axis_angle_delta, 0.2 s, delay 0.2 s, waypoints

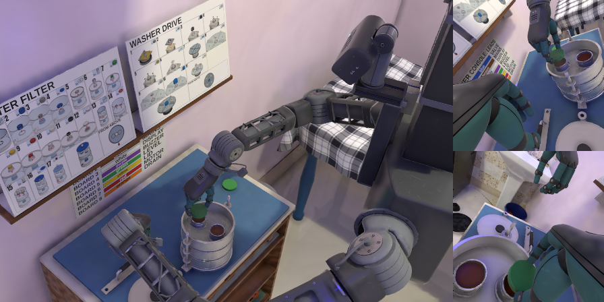R 535 -12 188, -1 1 -100, 55 84 0, 31, tips 14 15 124, 15 77 125, 6 45 62, -10 43 56. L 602 212 246, 0 0 -100, -29 96 0, 27, tips 15 -26 124, 21 -68 125, 4 -68 125, -13 -68 122. Base. Camera 156 933 1390, 23 -69 -68, -93 -37 7

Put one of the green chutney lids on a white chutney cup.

right position: -0.1 0.1 -2.1; rotation: 0.01 -1.00 0.04 0.5; gripper: 1.6; thumb: 0.2 1.7 -0.3; index: 0.2 -1.7 -0.3; middle: 0.0 -0.1 0.1; ring: 0.0 0.0 0.0
left position: 0.0 0.0 0.0; rotation: 0.62 -0.29 0.73 0.2; gripper: 2.6; thumb: 0.0 0.0 0.0; index: 0.0 0.0 0.0; middle: 0.0 0.0 0.0; ring: 0.0 0.0 0.0
base: 0.0 0.0 0.0
